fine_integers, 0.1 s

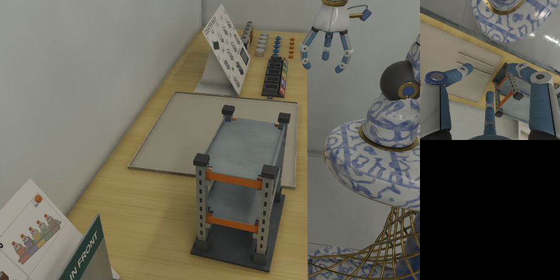R 273 46 357, 0 -3 -100, 12 99 -3, 70, tips 0 -43 146, 37 21 147, -37 21 147. Base. Camera 366 1041 749, 17 -82 -55, -98 -20 0
27328,4636,35719,1830,31317,-498,6961,0,-4264,14644,3705,2138,14657,-3738,2126,14677,0,0,0

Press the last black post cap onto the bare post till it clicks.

done
